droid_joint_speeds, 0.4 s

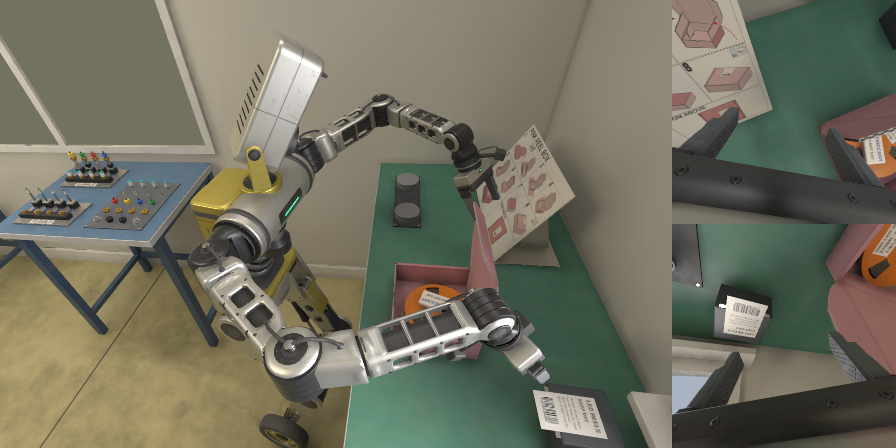R joints 95 34 -88 68 -85 65 -10, 638 -157 217, 40 33 -85, -69 72 -4, 99. L joints 108 60 -104 96 90 -60 14, 559 282 218, 49 -17 -85, -39 -92 -4, 100. Torso joints 409. Base. Camera 491 -593 858, -31 70 -64, 93 35 -8

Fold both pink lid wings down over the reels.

[0.00, 0.35, -0.04, 0.66, -0.13, -0.05, 0.34, 0.09, 0.02, 0.24, 0.01, 0.51, -0.19, -0.05, 0.31, 0.09, 0.000, 0.000, 0.000, 0.000]
